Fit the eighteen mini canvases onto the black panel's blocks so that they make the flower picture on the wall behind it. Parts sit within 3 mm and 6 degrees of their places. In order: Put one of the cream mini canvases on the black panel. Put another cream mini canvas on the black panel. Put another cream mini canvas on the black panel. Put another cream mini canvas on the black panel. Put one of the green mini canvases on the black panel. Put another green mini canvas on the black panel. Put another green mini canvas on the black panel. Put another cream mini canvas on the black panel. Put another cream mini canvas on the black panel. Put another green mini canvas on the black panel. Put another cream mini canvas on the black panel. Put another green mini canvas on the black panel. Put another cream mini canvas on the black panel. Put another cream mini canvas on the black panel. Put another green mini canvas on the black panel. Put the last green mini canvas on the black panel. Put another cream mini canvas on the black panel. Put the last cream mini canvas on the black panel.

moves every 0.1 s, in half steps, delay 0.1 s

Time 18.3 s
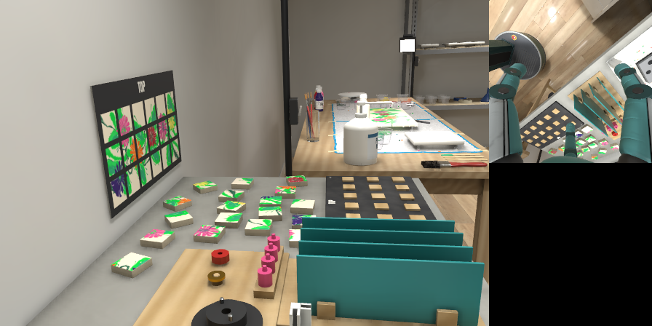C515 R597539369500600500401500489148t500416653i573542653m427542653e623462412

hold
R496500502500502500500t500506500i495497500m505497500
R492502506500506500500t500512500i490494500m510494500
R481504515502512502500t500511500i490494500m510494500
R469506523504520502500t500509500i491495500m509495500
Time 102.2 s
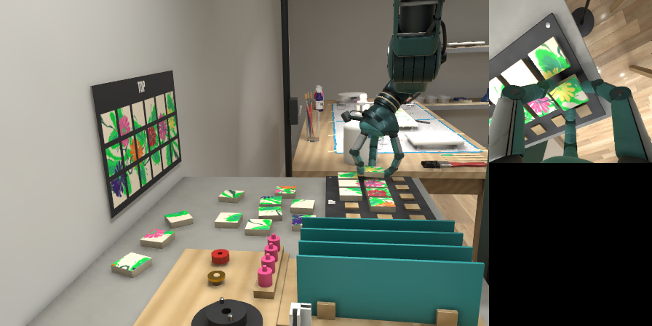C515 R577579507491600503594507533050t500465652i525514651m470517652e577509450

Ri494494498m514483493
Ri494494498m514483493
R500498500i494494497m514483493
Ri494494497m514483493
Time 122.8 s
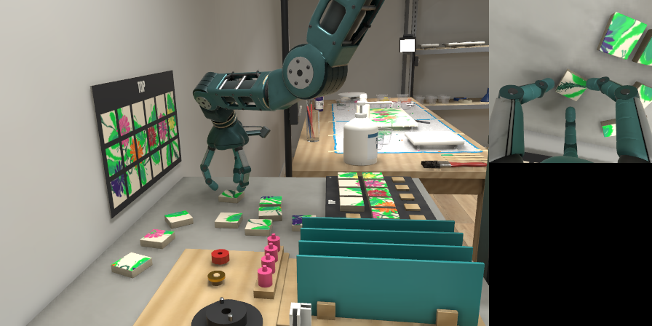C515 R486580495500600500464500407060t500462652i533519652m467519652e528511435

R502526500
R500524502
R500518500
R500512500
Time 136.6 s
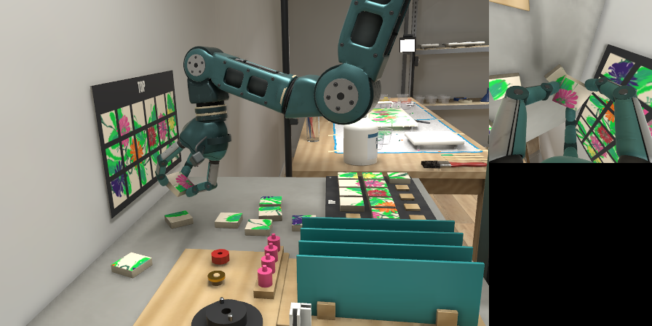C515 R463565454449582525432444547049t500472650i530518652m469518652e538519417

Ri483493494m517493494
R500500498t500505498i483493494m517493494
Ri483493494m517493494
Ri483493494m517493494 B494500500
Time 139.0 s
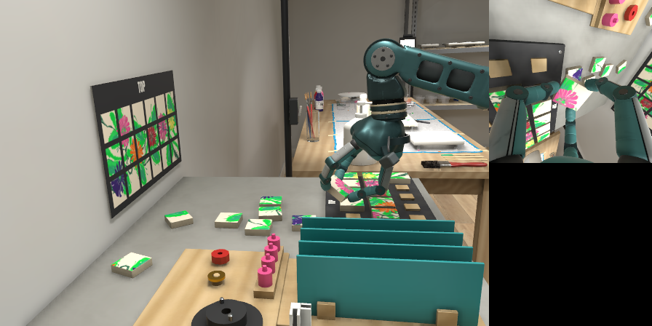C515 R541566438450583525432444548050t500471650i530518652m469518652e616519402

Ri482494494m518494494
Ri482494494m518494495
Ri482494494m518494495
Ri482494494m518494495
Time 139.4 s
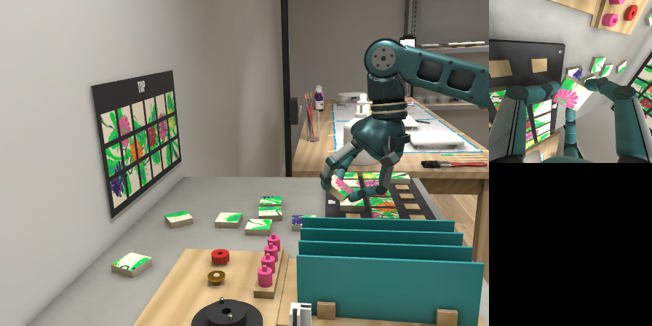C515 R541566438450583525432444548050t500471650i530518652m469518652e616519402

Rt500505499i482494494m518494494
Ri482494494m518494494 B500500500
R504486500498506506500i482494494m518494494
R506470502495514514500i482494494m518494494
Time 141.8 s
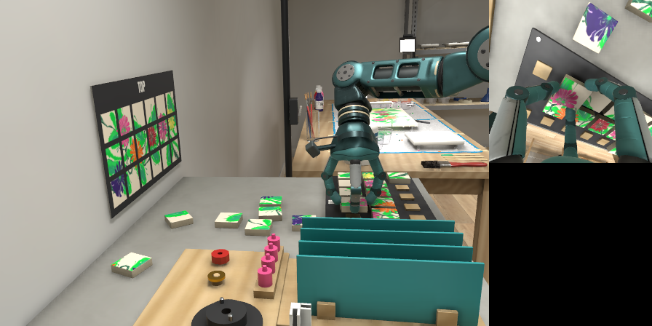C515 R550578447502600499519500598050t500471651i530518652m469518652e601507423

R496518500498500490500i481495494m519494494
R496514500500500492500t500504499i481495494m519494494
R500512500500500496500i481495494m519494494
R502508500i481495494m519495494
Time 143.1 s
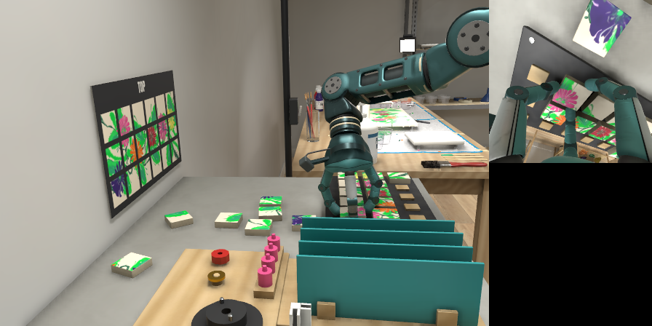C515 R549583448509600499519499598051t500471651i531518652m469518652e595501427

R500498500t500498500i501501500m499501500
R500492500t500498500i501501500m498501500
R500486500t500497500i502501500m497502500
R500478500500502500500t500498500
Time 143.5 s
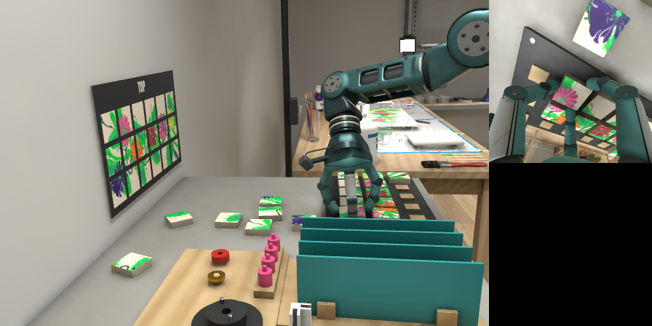C515 R549582447509600499519500598055t500469651i533519652m468519652e595502426

R498468500500504500500
R494464500502508502500t500496501i499500500m500500501
R492468500502512502500t500495501
R494480500500512500500
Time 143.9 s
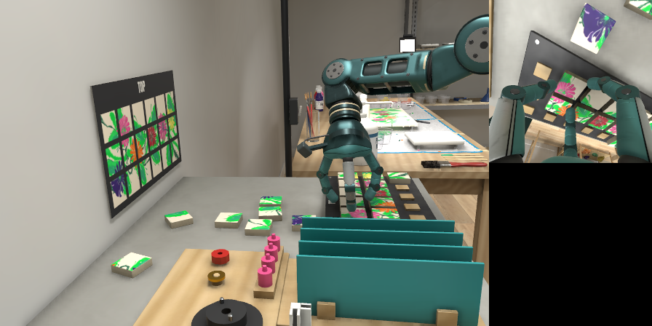C515 R548575448508600499523499597059t500465651i534520652m466520652e597504425

R494492502500508500500
R496498502500504500500
Rt500499501
hold
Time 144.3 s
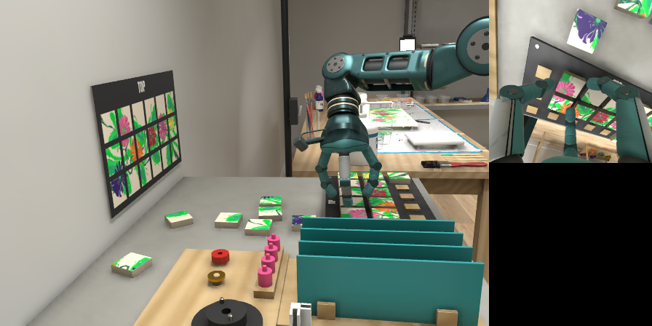C515 R547573448508600499528499596061t500462652i533519652m466520653e598505424

hold
hold
B504500500
B514500500
B527500500
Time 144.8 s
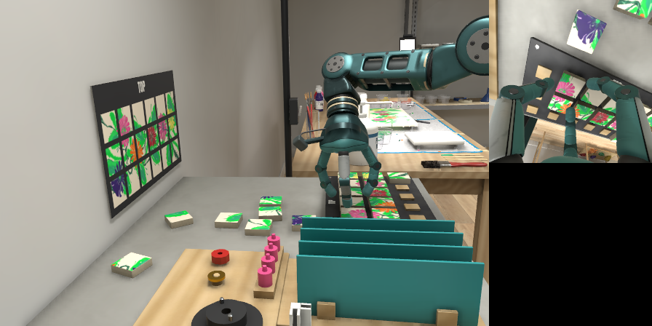C515 R546573448508600499528499596061t500461653i533519652m466520653e597505424

B540500501
B550500502
B557500502
B562500501
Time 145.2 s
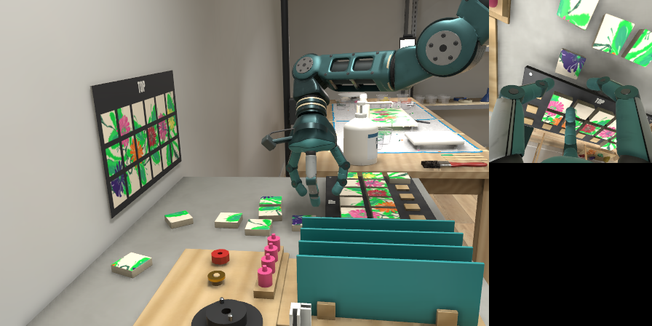C515 R529573452508600499528499596061t500461653i533519652m466520653e582505427

B565500501
B564500500
B560500500
B553500500
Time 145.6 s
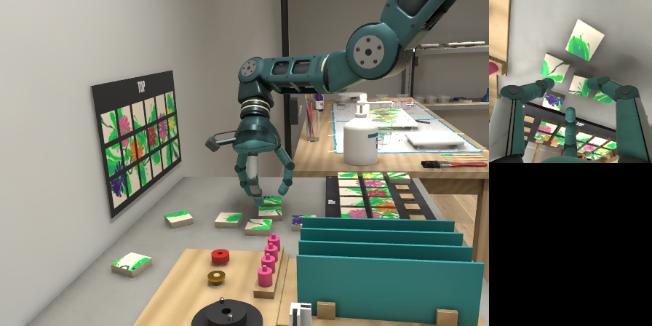C515 R501573457508600499528499596061t500461653i533519652m466520653e555505433

B545500500
B534500500
B522500500
hold
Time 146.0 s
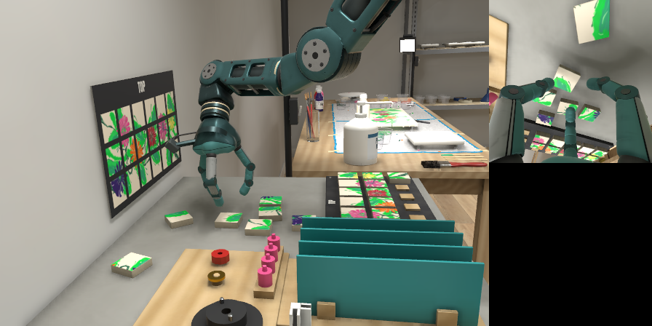C515 R483574460509600499528499596061t500461653i533519652m466520653e536504436

hold
hold
hold
hold
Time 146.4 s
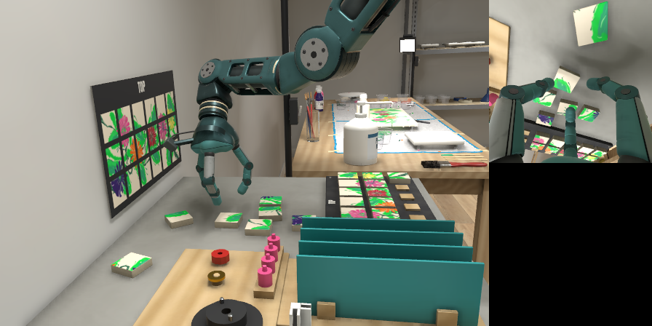C515 R484573460508600499528499596061t500461653i533519652m466520653e534504437

hold
hold
hold
hold
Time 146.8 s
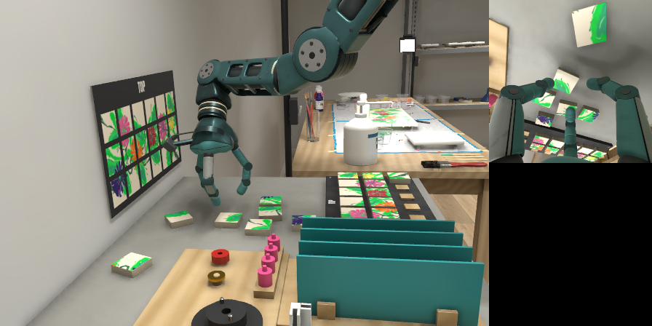C515 R483574460509600499528499596061t500461653i533519652m466520653e534505437

R496498500500510500500
R486500499502522502500
R472502501504540502500
R462502502506558502500
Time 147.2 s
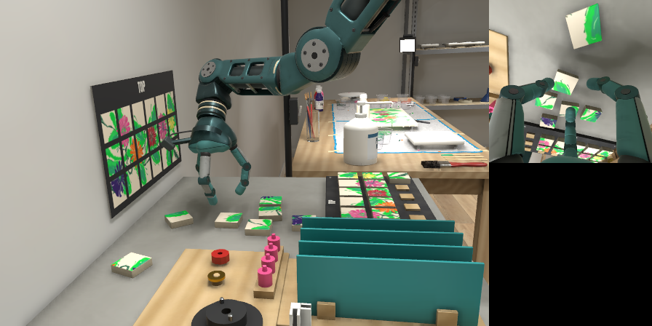C515 R481573460508600499539498592061t500461653i533519652m466520653e534505436

R452500502506576504500
R446500502506588506500
R442504501506592506500
R442512501504590506500
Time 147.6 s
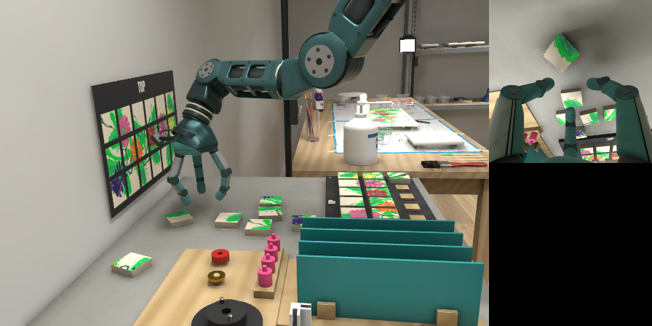C515 R471574461505600499583497555061t500461653i533519652m466520653e535507433

R446522500504582506500
R454528500504570506500
R466522503504550504500
R480516501502530502500
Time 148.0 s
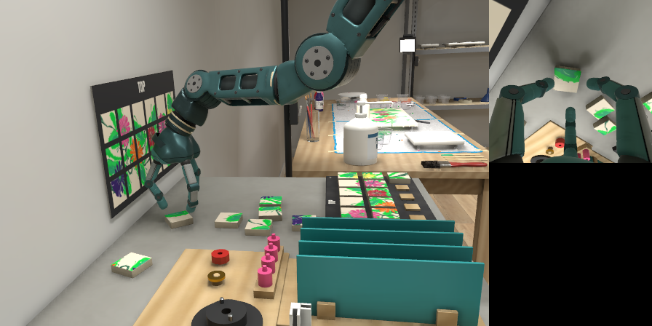C515 R460578461501600499600499502061t500461653i533519652m466520653e533507429

R492508500502514502500
R500506500
hold
R500500500500500500500
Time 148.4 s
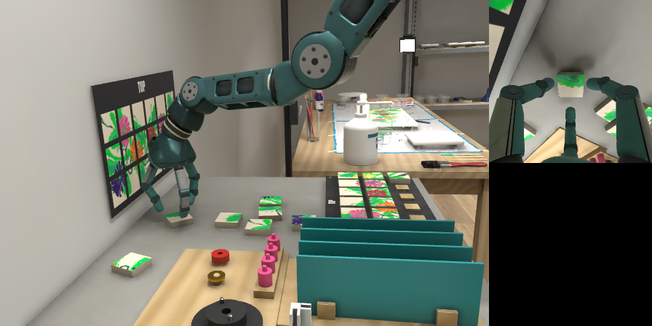C515 R458580461500600500600500493061t500461653i533519652m466520653e531507428

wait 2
R500510502t500498500i502501501m499501500
R502520502
R502526500i502501500
R500524500
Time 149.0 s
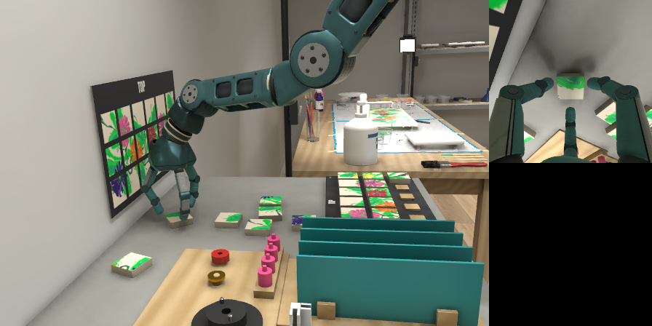C515 R458582462500600500600500493063t500460653i535520653m466520653e531506429

R500518500
R500510500
hold
R500502500
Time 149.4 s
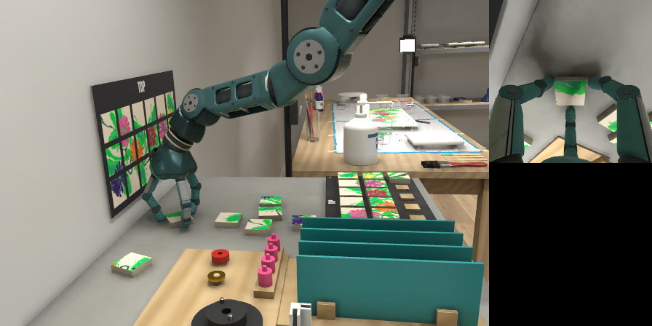C515 R458586462500600500600500493065t500460653i535520652m465520653e529505429

hold
R500500500
Rt500504500i498499500m503499500
Rt500506500i496498500m504497500
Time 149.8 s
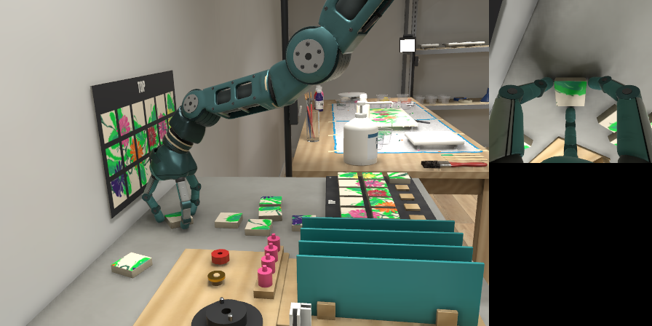C515 R458586462500600500600500493065t500460653i535520652m465520653e529505430

Rt500506500
Rt500505500i496498500m504497500
Rt500504499i496498499m503498499
Rt500508497i489494497m509495497
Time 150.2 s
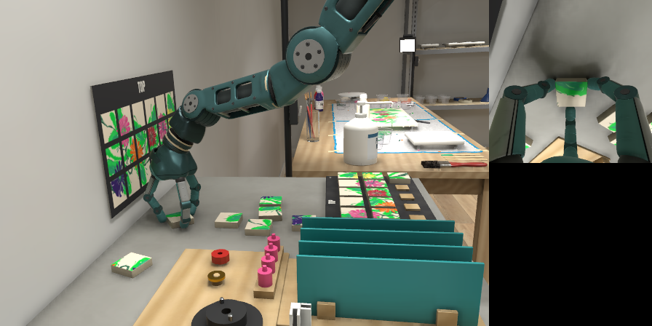C515 R458586462500600500600500493056t500465653i533519653m470517652e529505430

Rt500513495i483490494m514492494
Ri482490494m514492495
R500498500t500513496m512493496
R500488500m511494496
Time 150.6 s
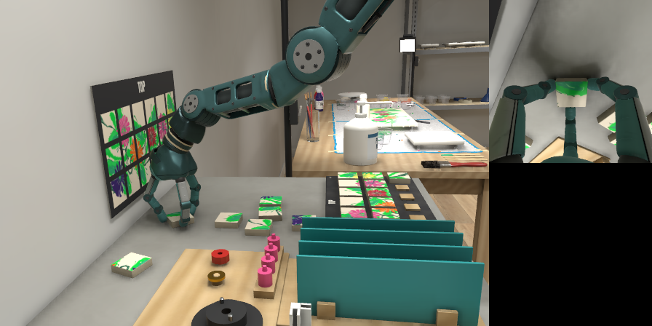C515 R458586462500600500600500493051t500466652i532519652m474515651e529505430

R502476500
R514462503500502500500
R534452507500506500500
R565458513500510500500
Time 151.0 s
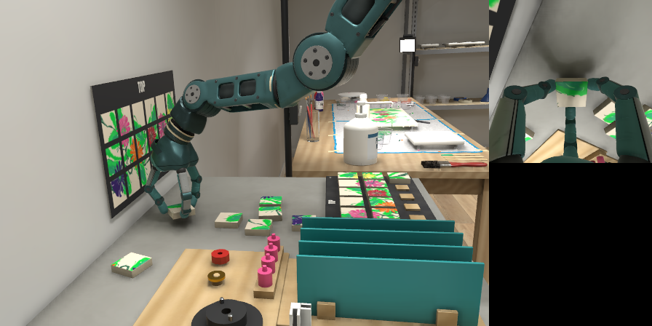C515 R460580462500600500600500492051t500467652i532519652m474515651e532507428

R591468518500512500500
R615480523500516500500
R629488528500518500500
R635494528498518498500
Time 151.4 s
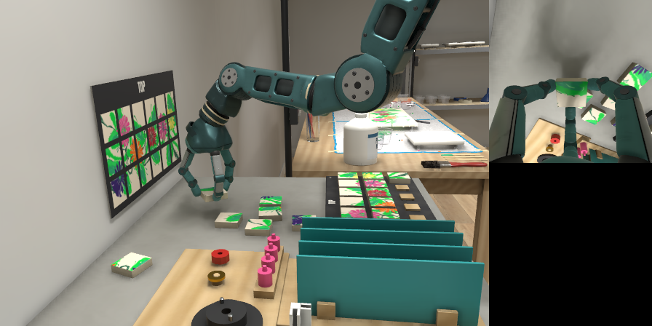C515 R481574466499600500598501481051t500467652i532519652m474515651e548516423

R635498528498520498500
R635500530500520498500
R635502530500518498500t500512496i483489494m511495496
R635502528500518498500i483489494m511495496
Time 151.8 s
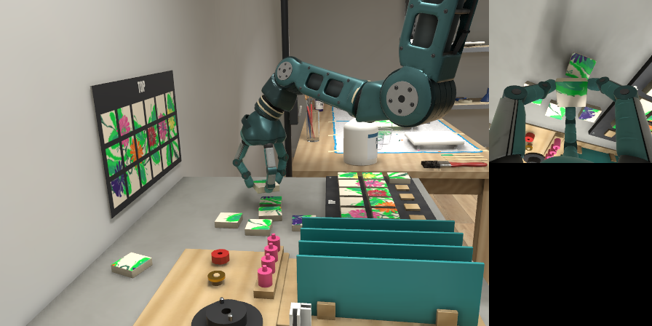C515 R510573472499600500595501468051t500467652i532519652m474515651e565522415

R635502528500520498500i483489494m511495496
R635500530500520498500i483489494m511495496
R635500530500518498500i483489494m511495496
R635502530500518498500i483489494m511495496
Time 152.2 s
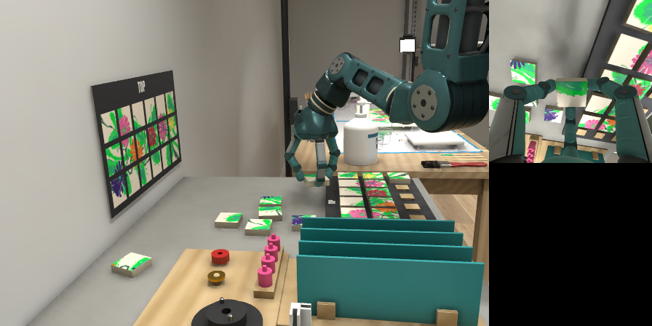C515 R539573477499600500589501455051t500467652i532519652m474515651e573523407

R637504530500520498500i483489493m511495496
R637504530500520498500i483489493m511496496
R635506530500518498500i483489494m511496496
R623512527500516498500i484489494m511496496
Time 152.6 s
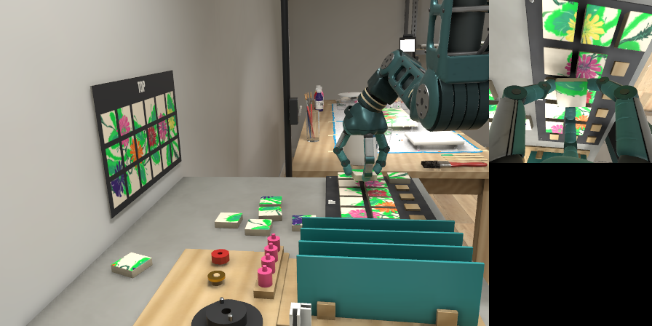C515 R567574483499600500582501442051t500466652i532518652m474515651e575523407

R607514525500514498500i484489494m511496496
R575514519500510498500i484489494m511496496
R548510512500508498500i484489494m511496496
R522506507i484489494m511496496
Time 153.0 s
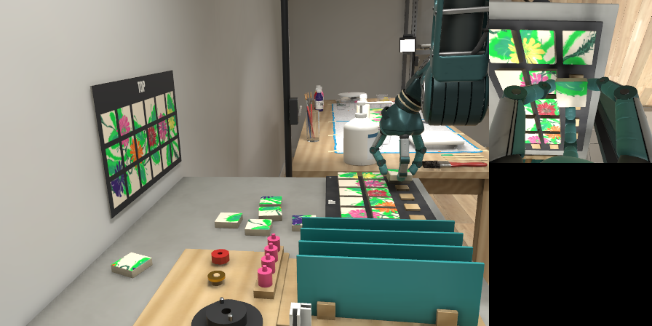C515 R587576487499600500576501435051t500466652i532518652m474515651e579522413

Ri484488494m511496496
Ri484488494m511496496
Ri484488494m511496496
Ri484488494m511496497
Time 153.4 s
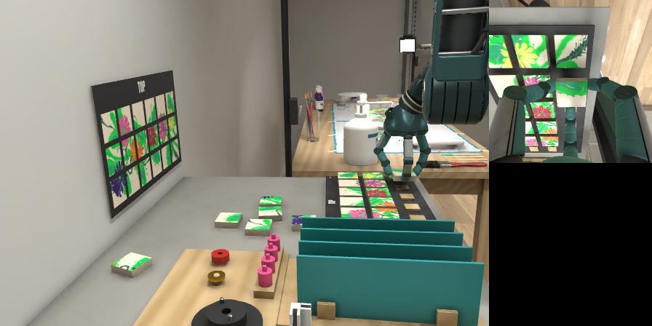C515 R589577488500600500575500434051t500466652i532518652m474515651e579522414

Ri484488494m511496497
R500502500i484488494m511496497
R500512498502500504500i484488494m511496496
R502520498504500510500i484488494m511496496
R502520500503500512500i484488494m511496496
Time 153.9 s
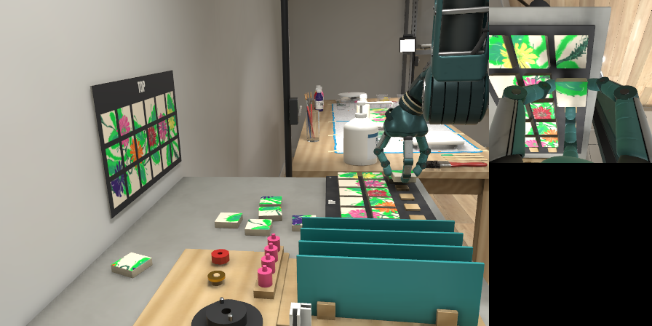C515 R589578487499600500575501434051t500466652i532518652m474515651e579522414

R502518502504500510500i484488494m511496497
R502516500i484488494m511496497
R500512500i484488494m511496497
R498508500i484488494m511496496
